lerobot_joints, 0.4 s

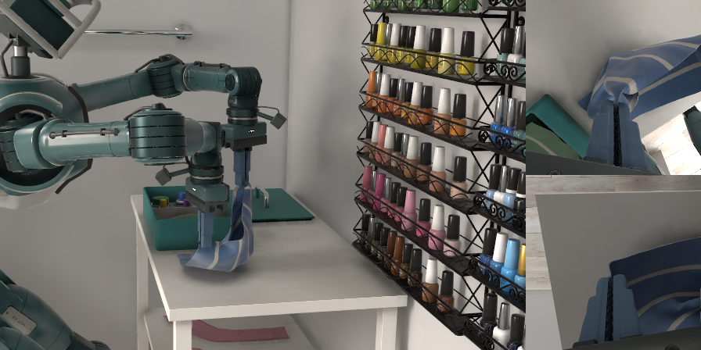R joints 104 50 -106 121 -85 81 58, 381 -180 802, 0 0 -100, -21 98 0, 3. L joints 105 2 -93 71 105 -92 17, 479 -52 897, 0 -1 -100, -78 -63 0, 3. Torso joints 235. Base. Camera 128 -1768 1273, 22 95 -20, 98 -22 2
{"right_j1.pos": 103.9, "right_j2.pos": 49.6, "right_j3.pos": -106.1, "right_j4.pos": 121.2, "right_j5.pos": -84.9, "right_j6.pos": 80.6, "right_j7.pos": 57.6, "right_grip.pos": 3, "left_j1.pos": 104.9, "left_j2.pos": 2.2, "left_j3.pos": -93.5, "left_j4.pos": 70.9, "left_j5.pos": 105.0, "left_j6.pos": -91.6, "left_j7.pos": 17.3, "left_grip.pos": 3, "t1.pos": 235.0, "forward.pos": 0.0, "left.pos": 0.0, "turn_left.pos": 0.0}

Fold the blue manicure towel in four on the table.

{"right_j1.pos": 114.2, "right_j2.pos": 52.1, "right_j3.pos": -99.2, "right_j4.pos": 122.3, "right_j5.pos": -71.9, "right_j6.pos": 90.8, "right_j7.pos": 34.2, "right_grip.pos": 5, "left_j1.pos": 110.0, "left_j2.pos": 6.5, "left_j3.pos": -89.0, "left_j4.pos": 78.8, "left_j5.pos": 109.4, "left_j6.pos": -96.5, "left_j7.pos": 11.2, "left_grip.pos": 5, "t1.pos": 234.2, "forward.pos": 0.0, "left.pos": 0.0, "turn_left.pos": 0.0}
